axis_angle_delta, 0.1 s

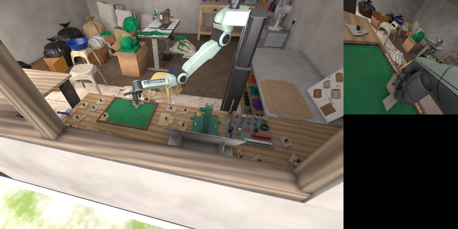R 684 353 35, 3 1 -100, 53 -85 1, 15, tips 19 36 149, 32 70 151, 8 71 149, -13 50 71. Base. Camera 124 1271 886, 19 -69 -70, -97 -24 -2

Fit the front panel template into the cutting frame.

position: 0.0 0.0 0.5; rotation: -0.42 0.91 0.00 0.5; gripper: 1.9; thumb: 0.0 -0.1 0.0; index: -0.1 0.6 -0.1; middle: 0.0 0.4 0.0; ring: 0.0 -0.1 0.6
base: 0.0 0.0 0.0
